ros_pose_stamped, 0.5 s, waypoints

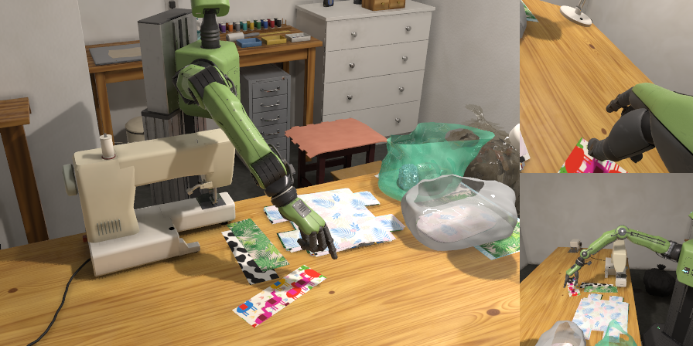R 602 -547 866, 4 7 -100, 97 -26 2, 24, tips 28 39 124, 24 108 123, 5 47 103, -10 35 85. Camera 937 -1597 1649, -36 81 -46, 92 40 -1
pose: {position: {x: 0.6023, y: -0.5469, z: 0.8665}, orientation: {x: -0.793, y: -0.609, z: -0.035, w: 0.016}}
gripper: {position: 0.0238}
thumb: {thumb_x: 0.0275, thumb_y: 0.0390, thumb_z: 0.1235}
index: {index_x: 0.0241, index_y: 0.1084, index_z: 0.1232}
middle: {middle_x: 0.0050, middle_y: 0.0472, middle_z: 0.1028}
ring: {ring_x: -0.0103, ring_y: 0.0345, ring_z: 0.0854}

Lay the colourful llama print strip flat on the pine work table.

pose: {position: {x: 0.6024, y: -0.5470, z: 0.8664}, orientation: {x: -0.792, y: -0.609, z: -0.036, w: 0.017}}
gripper: {position: 0.0960}
thumb: {thumb_x: 0.0153, thumb_y: -0.0121, thumb_z: 0.1226}
index: {index_x: 0.0220, index_y: 0.1060, index_z: 0.1243}
middle: {middle_x: 0.0043, middle_y: 0.1067, middle_z: 0.1252}
ring: {ring_x: -0.0122, ring_y: 0.1066, ring_z: 0.1217}
